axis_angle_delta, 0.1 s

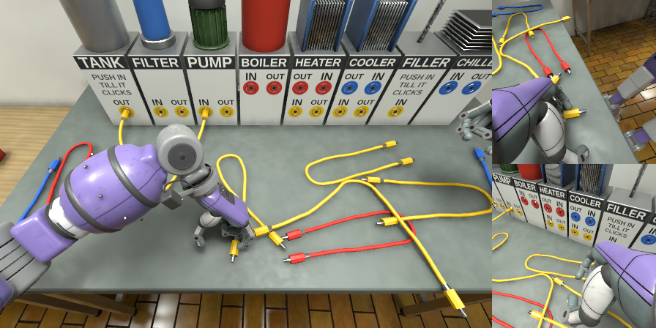R 419 -403 192, -26 42 -87, 96 17 -21, 16, tips 17 25 106, 17 69 108, 7 44 74, -10 41 66. L 305 50 27, -38 24 -89, -2 96 27, 42, tips 15 -8 118, 15 -87 119, 6 -43 74, -10 -40 66. Base. Head 0 52. Camera 143 0 501, 62 0 -79, 0 -100 0

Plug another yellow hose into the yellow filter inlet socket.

right position: 0.0 0.0 0.0; gripper: 1.6; thumb: 0.0 0.0 0.0; index: -0.1 0.1 0.0; middle: 0.0 0.0 0.0; ring: 0.0 0.0 0.0
left position: 0.1 0.9 0.2; rotation: 0.97 0.23 -0.07 0.5; thumb: 0.0 0.0 0.0; index: 0.0 0.1 0.0; middle: 0.0 0.0 0.0; ring: 0.0 0.0 0.0
base: 0.0 0.0 0.0
head: 0.1 0.0
